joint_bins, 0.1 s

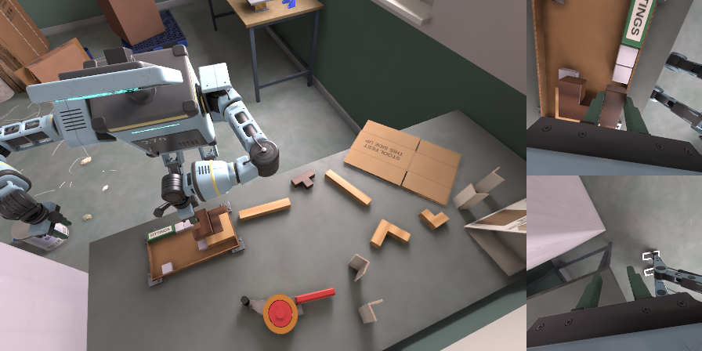R joints -17 94 40 125 89 -85 128, 372 -422 902, 0 -1 -100, -100 0 0, 44. L joints 111 23 -91 113 -97 89 9, 416 50 875, 1 0 -100, -98 -18 -1, 34. Torso joints 396. Base. Camera 880 288 1731, -56 6 -82, 21 98 -6

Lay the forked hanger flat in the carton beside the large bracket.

128 128 128 128 128 128 128 103 128 128 128 128 128 128 128 0 128 128 128 128
